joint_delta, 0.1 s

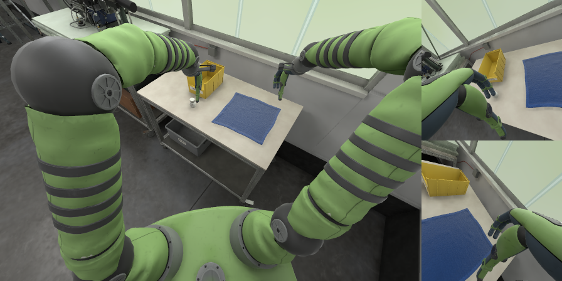R joints 0 14 -17 103 -21 23 5, 633 -431 1013, -2 1 -100, 99 -17 -2, 73, tips 15 -9 146, 23 79 144, 6 80 144. L joints -54 39 -33 92 -16 29 28, 659 -41 1027, -2 1 -100, -99 17 2, 70, tips 15 6 146, 23 -79 144, 6 -79 144. Torso joints 418. Camera 44 -12 1520, 56 -8 -82, -15 -99 0

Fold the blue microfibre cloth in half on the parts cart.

R506540478471497489534482t500507499i500488500m500488500 L470527520506502486512485t500495499i500512500m500512500
